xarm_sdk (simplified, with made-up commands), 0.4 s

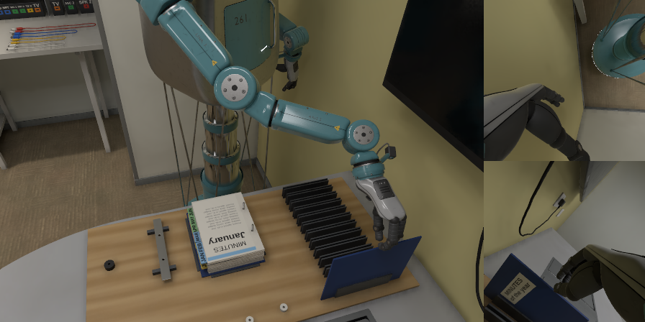R 668 -227 959, 19 -13 -97, 80 -55 23, 8, tips 15 36 124, 21 58 125, 4 58 125. L 15 319 887, -80 14 -59, -60 -29 74, 96, tips 15 12 123, 21 -106 124, 4 -106 125. Base. Camera 729 -795 1592, -47 59 -66, 77 63 2
right.set_servo_cartesian([668.1, -226.8, 959.2, 166.8, 0.1, 55.4])
right.set_gripper_position(68)
right.move_thumb(14.8, 35.5, 124.3)
right.move_index(21.1, 58.2, 125.3)
right.move_middle(4.1, 58.2, 125.4)
left.set_servo_cartesian([14.8, 318.8, 887.4, 128.3, 18.4, -85.6])
left.set_gripper_position(850)
left.move_thumb(15.2, 12.0, 123.1)
left.move_index(21.2, -105.7, 124.2)
left.move_middle(4.1, -106.2, 125.3)
base.move(0.0, 0.0, 0.0)

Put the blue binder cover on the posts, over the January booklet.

right.set_servo_cartesian([668.8, -223.8, 955.9, 166.3, 0.0, 56.0])
right.set_gripper_position(71)
right.move_thumb(15.5, 36.0, 124.3)
right.move_index(21.0, 58.7, 125.8)
right.move_middle(4.1, 57.5, 125.1)
left.set_servo_cartesian([14.5, 318.8, 887.3, 128.4, 18.4, -85.6])
